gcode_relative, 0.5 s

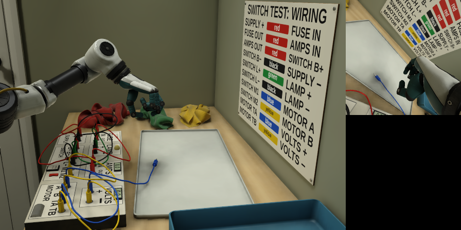R 451 -605 165, -8 -20 -98, 69 -72 9, 10, tips 18 29 107, 18 65 108, 6 43 74, -10 40 66, -22 39 60. Base. Camera -321 -1237 503, 78 55 -31, 57 -82 0

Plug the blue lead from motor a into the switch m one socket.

G91 G1 X7.9 Y-9.3 Z-87.6 A11.2 B-6.1 C-10.6 S10.1
